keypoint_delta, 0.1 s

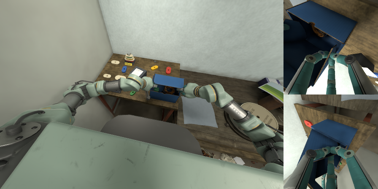R 268 538 378, -23 76 61, -61 38 -70, 1, tips 0 -7 146, 5 3 145, -11 7 148. L 79 539 425, 51 69 51, -62 71 -35, 1, tips 0 6 146, 10 -6 147, -8 -1 146. Base. Camera 689, 0 85 53, 100 0 0

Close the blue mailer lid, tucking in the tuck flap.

R501499500496504495501500501t500496499i501501498m505497494 L500501501503499501498505497t500492495i485511490m515503492 B500500500
